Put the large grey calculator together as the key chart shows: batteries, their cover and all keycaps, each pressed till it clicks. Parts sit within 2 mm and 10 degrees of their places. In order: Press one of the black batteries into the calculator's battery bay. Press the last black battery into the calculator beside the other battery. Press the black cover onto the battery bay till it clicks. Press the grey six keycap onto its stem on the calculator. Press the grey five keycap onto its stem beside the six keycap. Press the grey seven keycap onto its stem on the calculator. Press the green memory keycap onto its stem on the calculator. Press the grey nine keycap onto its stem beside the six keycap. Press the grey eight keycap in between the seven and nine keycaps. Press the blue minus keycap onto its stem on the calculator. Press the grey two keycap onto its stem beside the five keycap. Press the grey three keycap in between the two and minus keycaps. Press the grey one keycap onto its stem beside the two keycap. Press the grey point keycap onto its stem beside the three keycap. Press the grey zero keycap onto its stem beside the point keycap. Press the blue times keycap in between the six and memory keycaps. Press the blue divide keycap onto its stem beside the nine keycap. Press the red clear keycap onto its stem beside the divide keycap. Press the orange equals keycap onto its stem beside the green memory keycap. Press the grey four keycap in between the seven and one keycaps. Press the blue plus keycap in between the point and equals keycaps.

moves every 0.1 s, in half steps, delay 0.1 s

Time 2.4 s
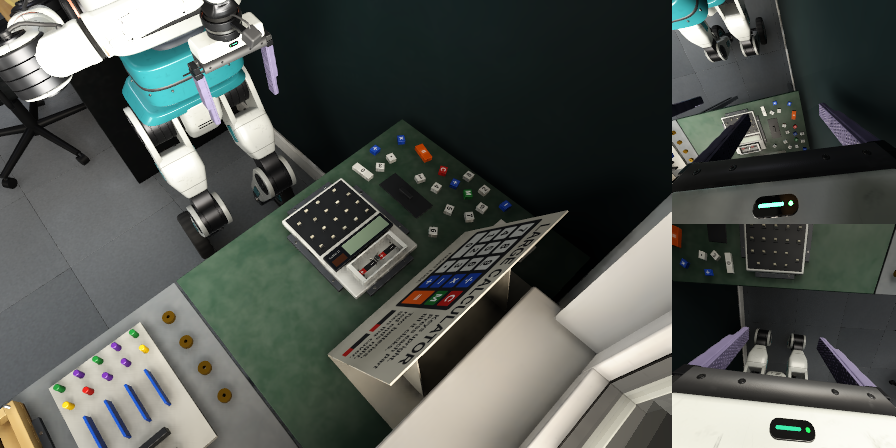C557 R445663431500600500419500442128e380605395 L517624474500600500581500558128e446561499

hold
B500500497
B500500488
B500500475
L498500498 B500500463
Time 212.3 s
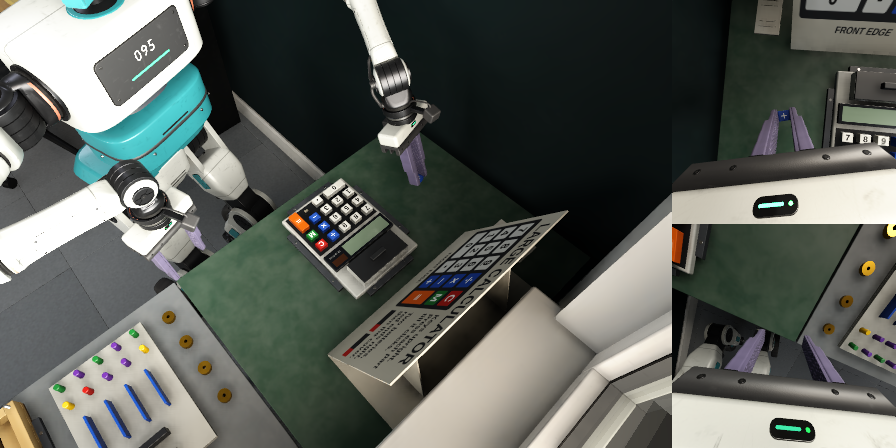C557 R413705362500600500447500415070e354629316 L536709413529593479440500420021e494622496

L367500471500512502500
L367500471500512502500
L369502469500514502500
L371502469500514502500e495488452
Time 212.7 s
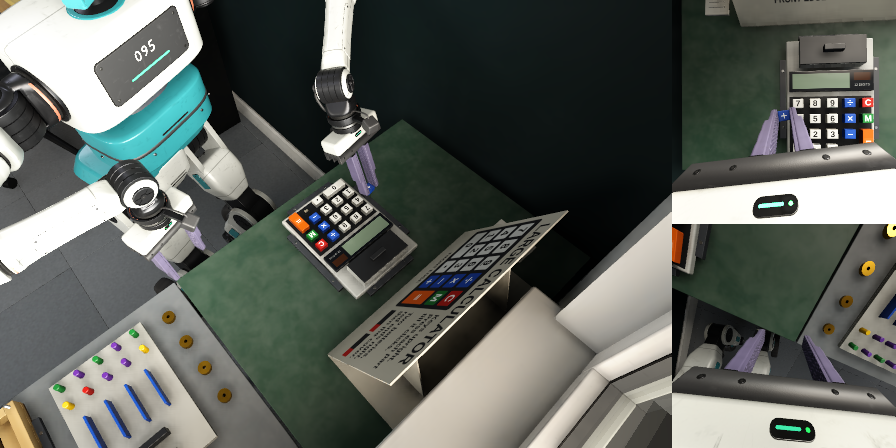C557 R413705362500600500447500415070e354629316 L503709407526594476431500427021e494619491

L377502473502512502500e493488446
L391504476500510502500e491494445
L423508482500508502500e492500458
L452510489500506502500e495508472
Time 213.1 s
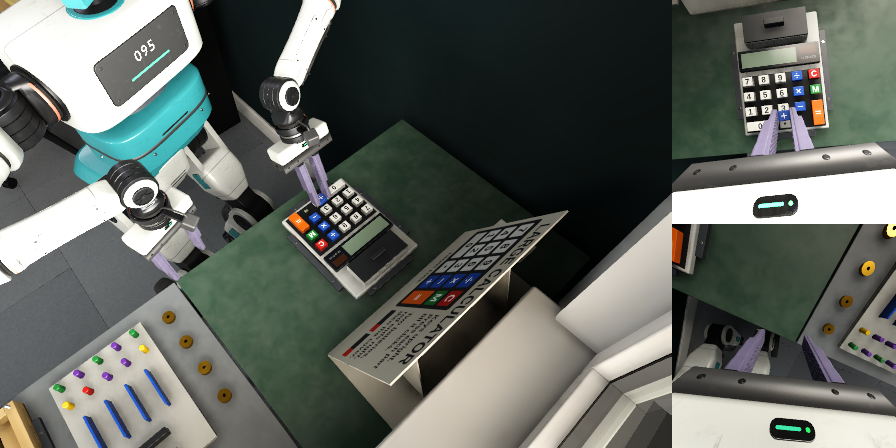C557 R413705362500600500447500415070e354629316 L480709401524594474426500433021e492617482

L478508495
L494506500
hold
L500502500
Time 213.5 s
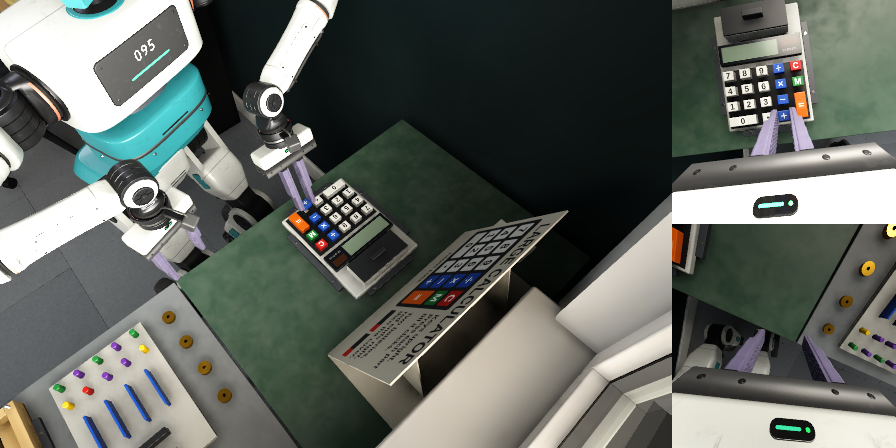C557 R413705362500600500447500415070e354629316 L473711400522594474424500435021e492618478

hold
hold
L500510500
L500520498
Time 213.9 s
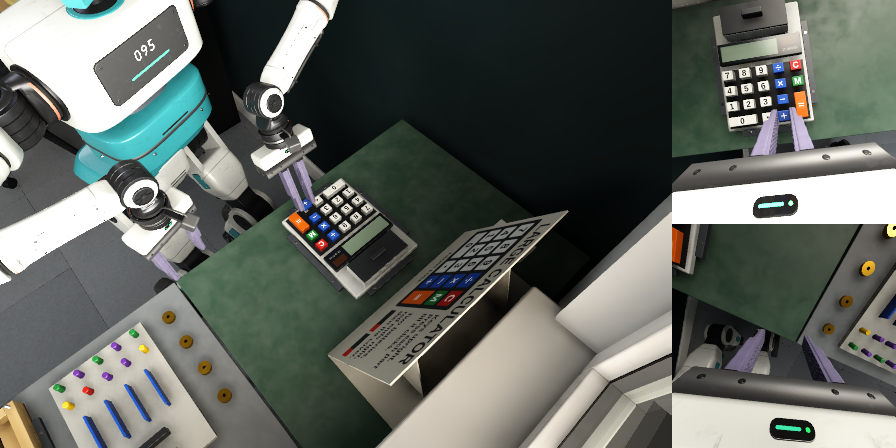C557 R413705362500600500447500415070e354629316 L473712400522594474424500435021e492619478

L500522498
L500518500
L500516500
L500516498
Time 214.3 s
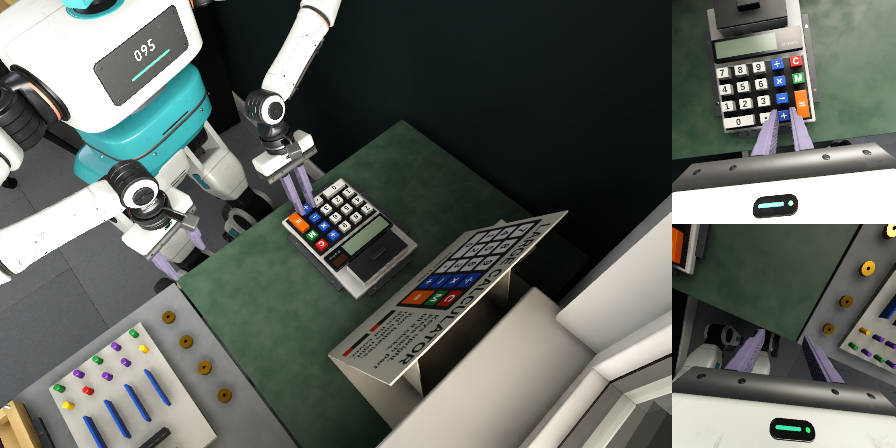C557 R413705362500600500447500415070e354629316 L473716400522594474424500435021e492621477

L502520498
L502524498
L502516498
L500508500
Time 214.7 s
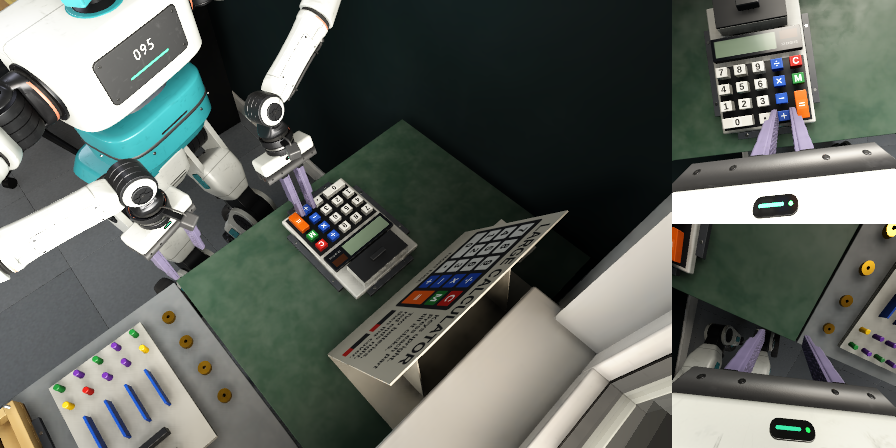C557 R412704363501600500447500415070e354629316 L473716400523594474424500435021e492622477

L500506500
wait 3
L500506500500500500510
L500506500500500500503
hold
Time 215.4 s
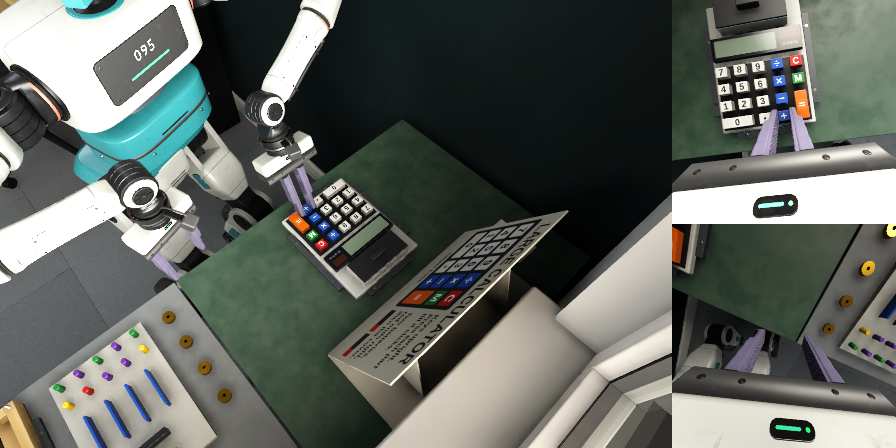C557 R413705362500600500447500415070e354629316 L473716400522594474424500435021e492622477

hold
hold
hold
hold
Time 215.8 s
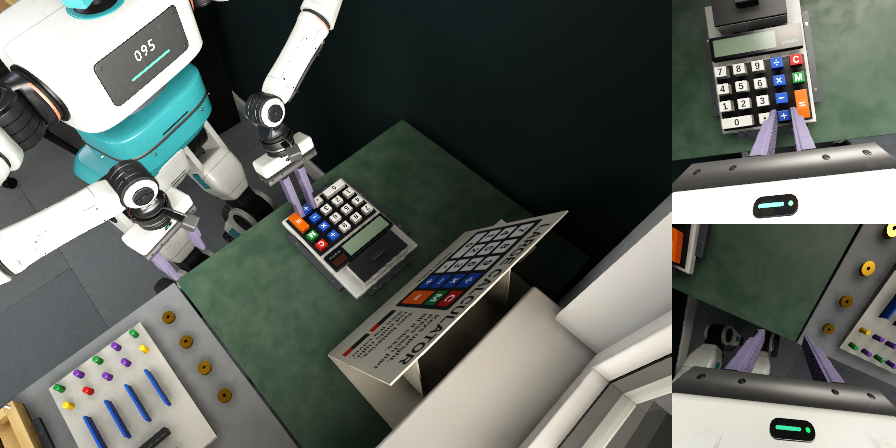C557 R413705362500600500447500415070e354629316 L473717400522594474424500435024e492622477

L500482500
L500462500e498470508
L502446502
L502436508504500502526
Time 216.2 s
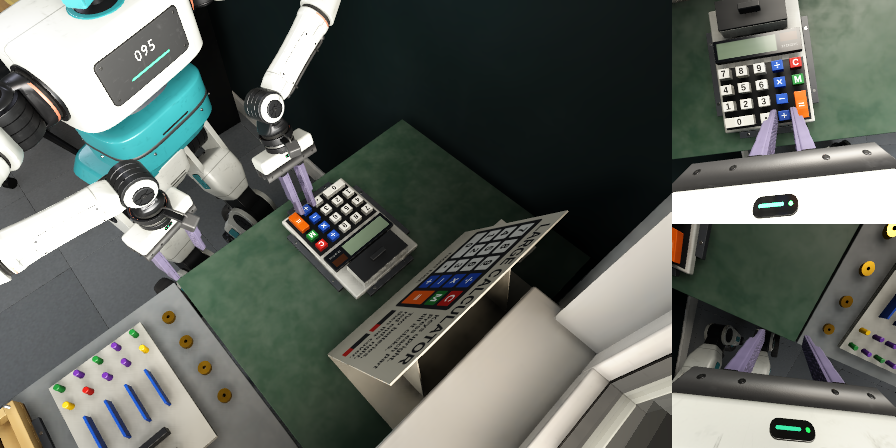C557 R413705362500600500447500415070e354629316 L473713400522594474424500435024e492619478

L505434526508500506500
L510436547513500511500
L512452569519500517500
L516470583523500519500
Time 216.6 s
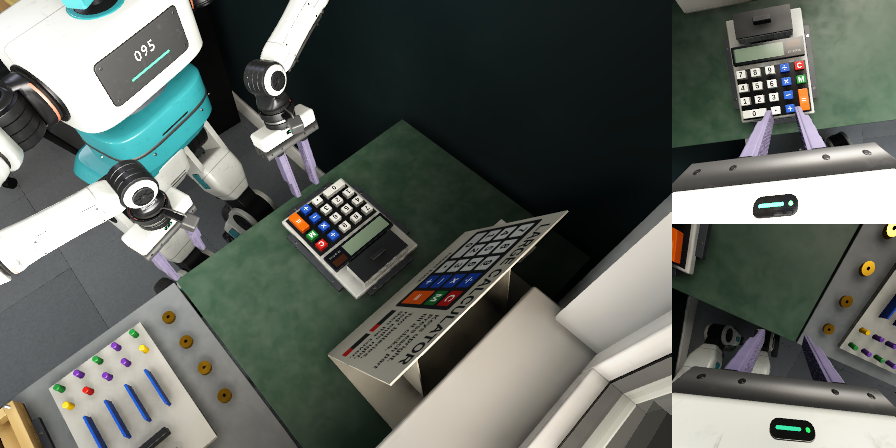C557 R413705362500600500447500415070e353629316 L475699406518596479424500435050e491611485

L518486585523500519500
L514496577521500519500e500500544
L509502557517500515500
L506502534512500509500
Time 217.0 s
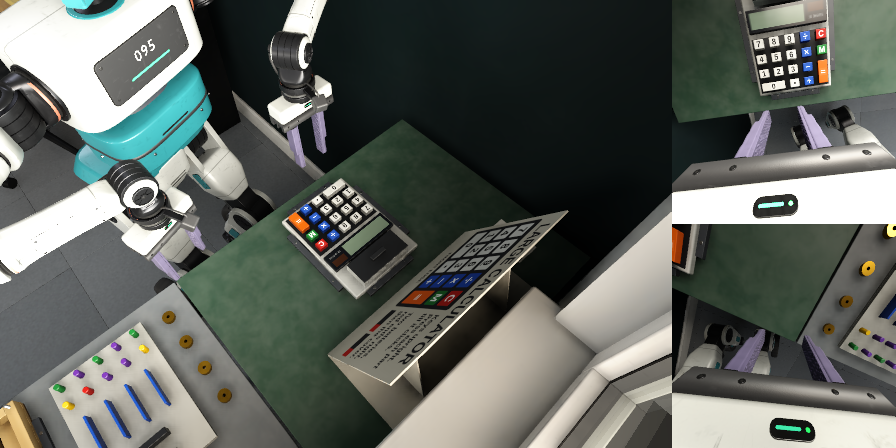C557 R413705362500600500447500415070e353629316 L478694423504600494424499435050e492610498

L503502516
hold
hold
hold
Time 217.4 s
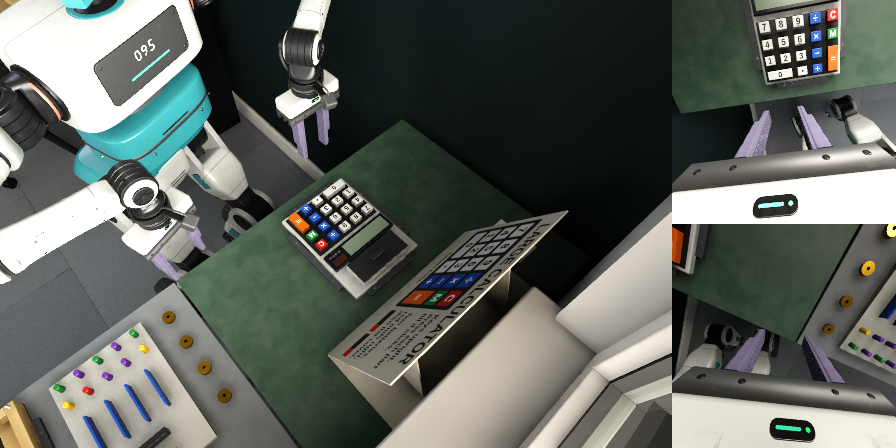C557 R413705362500600500447500415070e354629316 L479694428500600499424499435050e492611501

L502500500
hold
L500500500
hold
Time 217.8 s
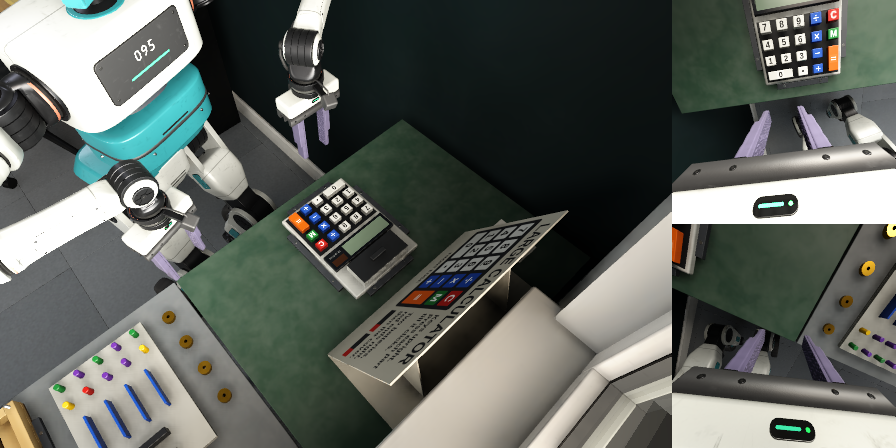C557 R413705362500600500447500415070e354629316 L479695428500600499424500435050e492611501

hold
hold
hold
hold
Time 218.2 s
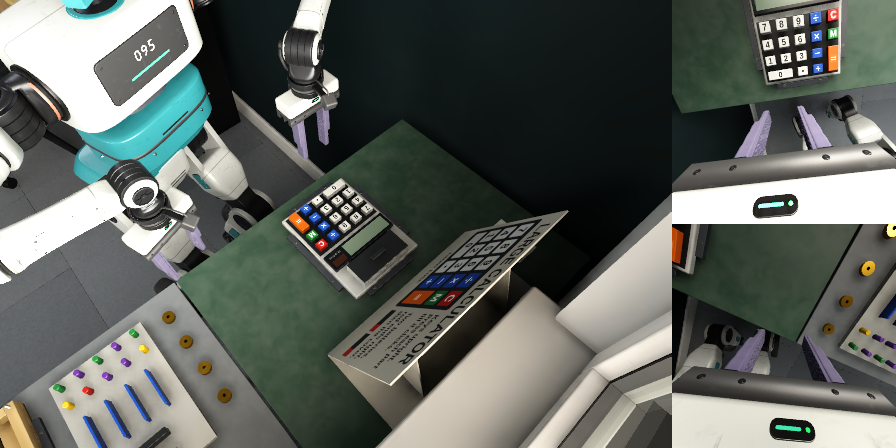C557 R413705362500600500447500415070e354629316 L479695428500600499424500435050e492611501

hold
hold
hold
hold
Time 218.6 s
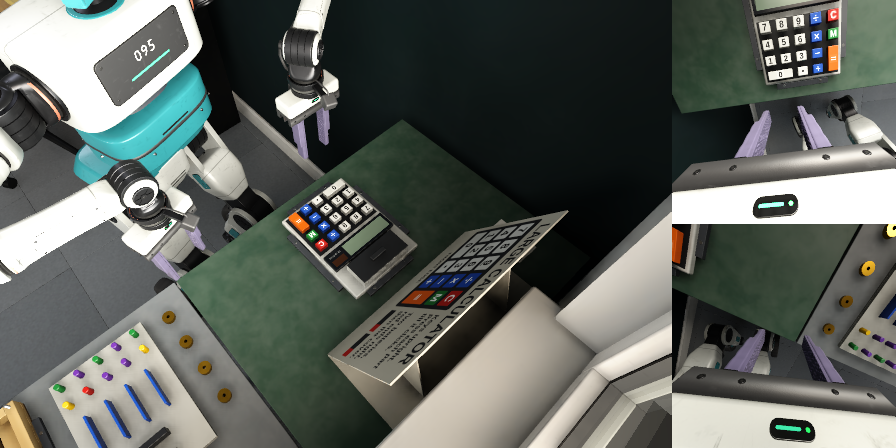C557 R413705362500600500447500415070e354629316 L479695428500600499424500435050e492611501

done
